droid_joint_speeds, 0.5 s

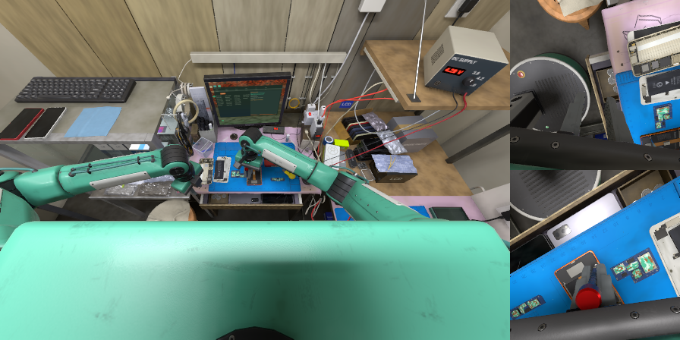R joints 41 9 -64 82 -127 96 80, 495 34 63, -22 9 -97, 33 94 1, 6. L joints 51 57 -82 127 58 -83 -44, 395 237 136, 0 1 -100, 91 -42 0, 27. Torso joints 742. Base. Head 0 60. Camera 121 2 765, 50 0 -87, 0 -100 0

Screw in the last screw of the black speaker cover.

[-0.41, 0.05, 0.38, 0.35, -0.49, -0.18, 1.66, 1.00, 0.00, 0.00, 0.00, -0.01, 0.00, 0.00, 0.00, 0.76, 0.002, 0.000, 0.000, 0.000, 0.00, 0.00]
